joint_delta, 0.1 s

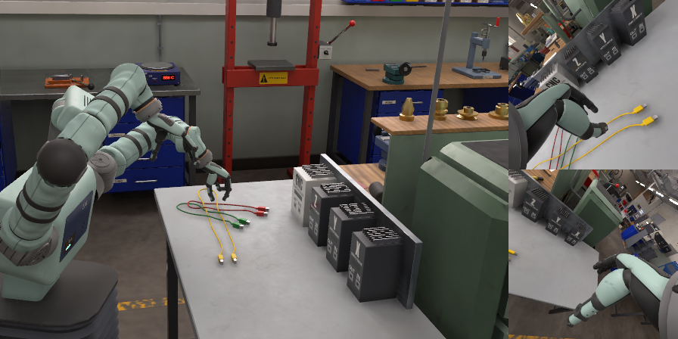R joints 153 60 -79 101 -112 120 -146, 401 -61 415, 0 0 -100, 100 0 0, 81, tips 13 -10 103, 18 89 104, 3 90 105. L joints 84 92 -46 132 114 -110 126, 459 270 177, 0 -14 -99, -90 -43 6, 13, tips 13 -21 104, 13 -56 105, 5 -37 62. Torso joints 173. Base. Camera 719 -1381 914, -9 93 -36, 99 11 4

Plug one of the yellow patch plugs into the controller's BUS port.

L351533538527325735449492t500498500i500501500m500501500
